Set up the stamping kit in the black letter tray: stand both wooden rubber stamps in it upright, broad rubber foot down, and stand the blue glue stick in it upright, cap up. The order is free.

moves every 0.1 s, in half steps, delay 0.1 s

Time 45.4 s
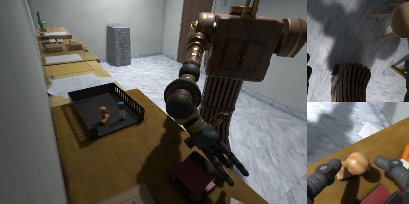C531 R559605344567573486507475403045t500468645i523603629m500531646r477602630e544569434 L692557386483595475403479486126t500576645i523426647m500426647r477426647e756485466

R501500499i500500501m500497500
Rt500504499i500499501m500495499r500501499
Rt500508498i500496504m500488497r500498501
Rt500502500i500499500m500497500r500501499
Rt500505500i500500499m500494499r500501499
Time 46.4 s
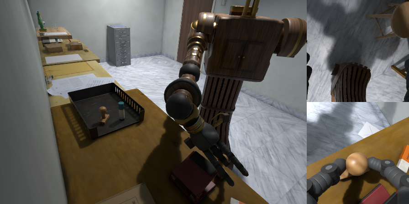C531 R559605344567573486507475403025t500476644i523594636m500519645r477594636e544569434 L692557386483595475403479486126t500576645i523426647m500426647r477426647e756485466

R496468502i500493504
R493456502i500493504
R494456503i500493504r500499501
R496464502i500493504
R497478500i500493504
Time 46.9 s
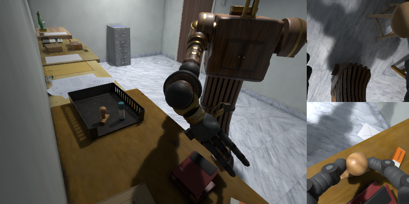C531 R557595344567573486507475403025t500477644i523584642m500520645r477589640e543567434 L692557386483595475403479486126t500576645i523426647m500426647r477426647e756485466

hold
hold
hold
R494490506500506497500
R487478510501512496500
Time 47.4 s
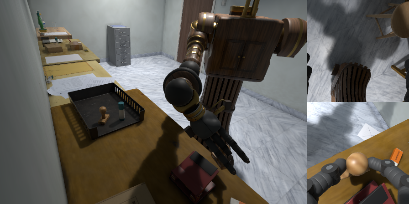C531 R557593344567573486507475403025t500477644i523578645m500520645r477589640e543566433 L692557386483595475403479486126t500576645i523426647m500426647r477426647e756485466

R476464519503522494500
R465454530501532493500
R453450541501538493500
R443452548504544496500
R438458554506548497500
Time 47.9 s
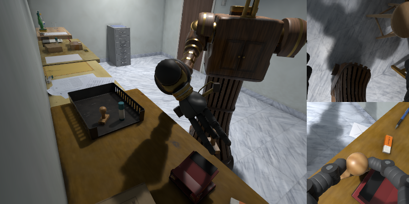C531 R547582352564570468478477405025t500477644i523578645m500520645r477589640e536578442 L692557386483595475403479486126t500576645i523426647m500426647r477426647e756485466

R431466558506550497500
R425472561506552500500
R421480563507552501500
R419484564507552501500
R419488564507552501500
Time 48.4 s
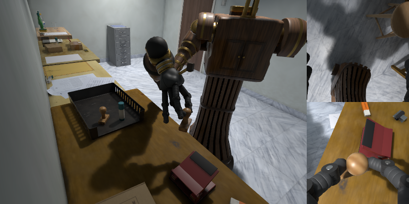C531 R526575368541572445434482427025t500477644i523578645m500520645r477589640e520589460 L692557386483595475403479486126t500576645i523426647m500426647r477426647e756485465

R419490564504554501500
R419490564504554501500
R421490565506552503500
R421492563506552503500
R421492563503554503500
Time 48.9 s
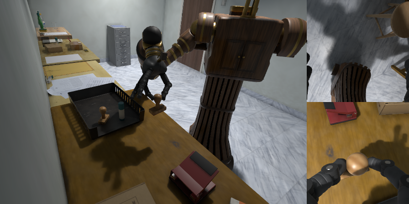C531 R503572386508576435407482468025t500477644i523578645m500520645r477589640e501587484 L692557386483595475403479486126t500576645i523426647m500426647r477426647e756485465

R421492565503554503500
R419492567504552504500
R421494565504552507500
R422498564503552508500
R421502563504552507500
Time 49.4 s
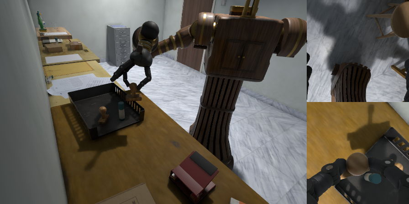C531 R480570404472577442404478517025t500477644i523578645m500520645r477589640e486570509 L692557386483595475403479486126t500576645i523426647m500426647r477426647e756485465

R422508561503552506500
R422516558502554504500
R423526554500554503500
R425536553499554501500
R428548553496554502500
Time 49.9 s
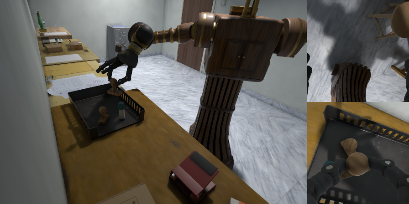C531 R458575420445576465425474561025t500477644i523578645m500520645r477589640e480551523 L692557386483595475403479486126t500576645i523426647m500426647r477426647e756485465

R430556552496550502500
R439564549497544503500
R450572544497538503500
R465574533499528501500
R479568522499518501500
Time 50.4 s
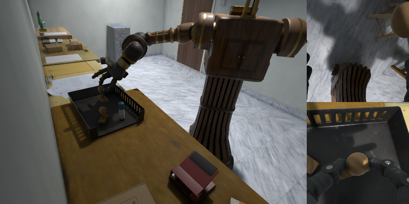C531 R441593434433574489458476587025t500477644i523578645m500520645r477589640e481553526 L692557386483595475403479486126t500576645i523426647m500426647r477426647e756485466

R492552511
R499534504
R501520501
R501510501500502500500
hold
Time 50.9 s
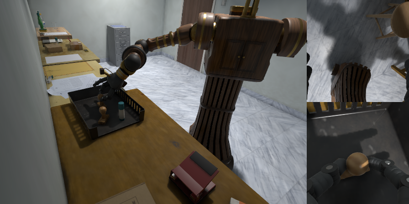C531 R439603436432573492463476590025t500477644i523578645m500519645r477589640e484563527 L692557386483595475403479486126t500576645i523426647m500426647r477426647e756485466

R500502500500500500500t500508498m500488496
Rt500503499m500496499
Rt500499500m500501500
Rt500498500m500502500
Rt500497500m500503500
Rt500496500m500504500
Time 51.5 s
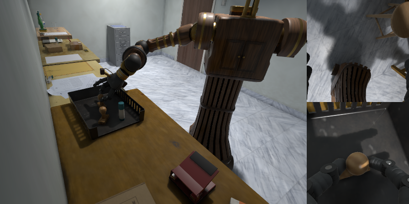C531 R439604436432573492463476590029t500475644i523578645m500521646r477589640e484565526 L692557386483595475403479486126t500576645i523426647m500426647r477426647e756485466

Rm500503500
Ri500512494m500504500r500507495
Rt500498501i500517490m500503501
R500500500i500516489m500503501r500506495
Ri500509493r500505496
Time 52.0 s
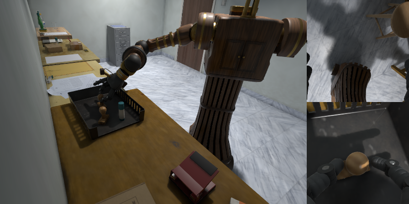C531 R439604436432573492463476590037t500471644i523589640m500526646r477594637e484565526 L692557386483595475403479486126t500576645i523426647m500426647r477426647e756485466

Rt500499500
Rm500501500r500505496
Ri500505496
Ri500504497r500504497
Ri500504497r500504496
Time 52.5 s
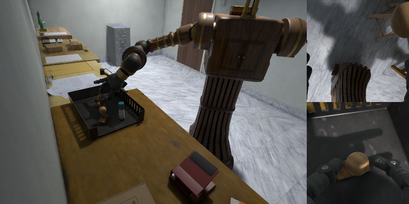C531 R439604436432573492463476590041t500470645i523595636m500528646r477598633e484565526 L692557386483595475403479486126t500576645i523426647m500426647r477426647e756485466

Ri500504497
Ri500504496r500503497
Ri500504496
hold
hold
R503492500t500495500m500505500
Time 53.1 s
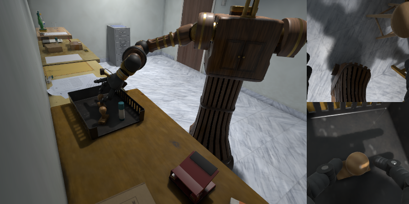C531 R439604436432573492463476590041t500470645i523598633m500528646r477602629e484565526 L692557386483595475403479486126t500576645i523426647m500426647r477426647e756485466

R503482500t500496500
R506464500t500488500m500512500
R507448498t500482500m500518500
R508434491500496500500t500475500m500524500
R508428483501492499500t500473500m500527500
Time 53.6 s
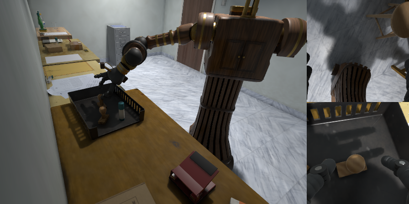C531 R440595436432573492463476590070t500456645i523598633m500544647r477602629e482559526 L692557386483595475403479486126t500576645i523426647m500426647r477426647e756485466

R504430470500488500500t500473500m500524500
R501436459500486500500t500483500m500518499
R499442455500484500500t500491500
R499448455499486501500t500493499
R498460465499490501500t500496499
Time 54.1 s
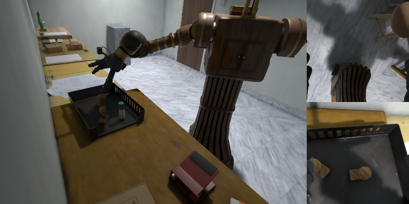C531 R441577426434574484452476584126t500428646i523598633m500574646r477602629e484565516 L692557386483595475403479486126t500576645i523426647m500426647r477426647e756485466

R498474479501494501500
R498486490500496503500
R500496497
hold
hold
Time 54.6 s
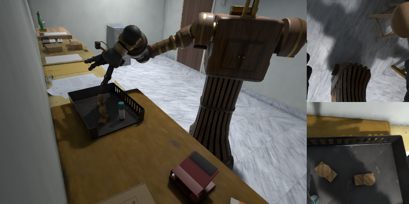C531 R441572421434573480448475582126t500425645i523598633m500574646r477602629e486570508 L692557386483595475403479486126t500576645i523426647m500426647r477426647e756485466

hold
hold
hold
hold
hold
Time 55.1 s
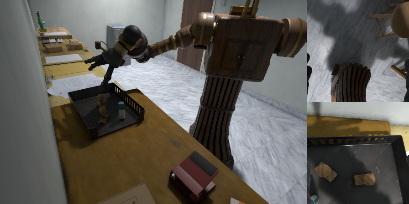C531 R441572421434573480448475582126t500425645i523598633m500574646r477602629e486570508 L692557386483595475403479486126t500576645i523426647m500426647r477426647e756485466

hold
hold
hold
hold
hold
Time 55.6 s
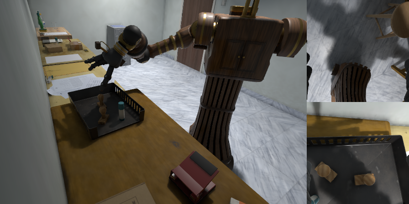C531 R441572421434573480448475582126t500425645i523598633m500574646r477602629e486570508 L692557386483595475403479486126t500576645i523426647m500426647r477426647e756485466

done
